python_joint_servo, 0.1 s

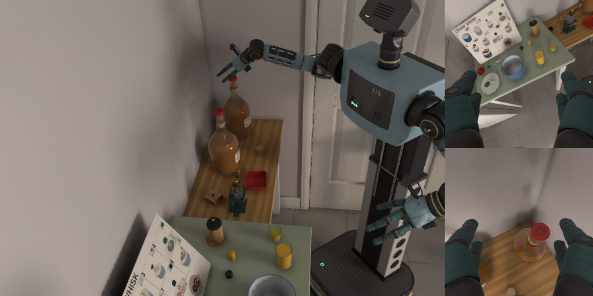R joints -41 37 68 109 31 -72 124, 241 -744 402, 29 -67 -68, -92 -40 1, 112, tips 19 -65 131, 19 64 131, -19 63 132, -19 -65 131. L joints -7 41 47 127 -89 97 -145, 401 354 505, 58 -53 -62, -81 -47 -35, 112, tips 19 66 131, 19 -66 131, -19 -66 131, -19 66 131. Torso joints 867. Base. Camera 1002 797 1364, -31 -71 -64, -87 47 -11
right.servo_j([-0.716, 0.649, 1.183, 1.910, 0.538, -1.254, 2.157])
right.gripper.move(0.112)
right.move_thumb(0.019, -0.065, 0.131)
right.move_index(0.019, 0.064, 0.131)
right.move_middle(-0.019, 0.063, 0.132)
right.move_ring(-0.019, -0.065, 0.131)
left.servo_j([-0.128, 0.722, 0.817, 2.212, -1.556, 1.690, -2.536])
left.gripper.move(0.112)
left.move_thumb(0.019, 0.066, 0.131)
left.move_index(0.019, -0.066, 0.131)
left.move_middle(-0.019, -0.066, 0.131)
left.move_ring(-0.019, 0.066, 0.131)
torso.move(0.867)
base.move(0.000, 0.000, 0.000)

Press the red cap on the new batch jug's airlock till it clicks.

right.servo_j([-0.768, 0.506, 1.196, 2.146, 0.507, -1.327, 2.211])
right.move_thumb(0.019, -0.066, 0.131)
right.move_index(0.019, 0.066, 0.131)
right.move_middle(-0.019, 0.066, 0.131)
right.move_ring(-0.019, -0.066, 0.131)
